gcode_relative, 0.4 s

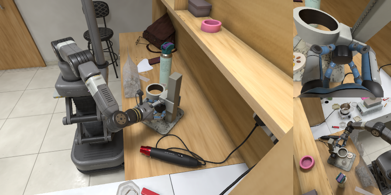R 354 431 131, -51 80 -33, 86 43 -29, 47, tips 0 -32 123, 30 0 123, 0 29 123, -29 0 123. Camera 860 313 674, -73 9 -68, 14 99 -2

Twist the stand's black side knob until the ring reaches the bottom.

G91 G1 X-0.5 Y-0.6 Z-5.1 A15.6 B-16.3 C-2.1 S32.0
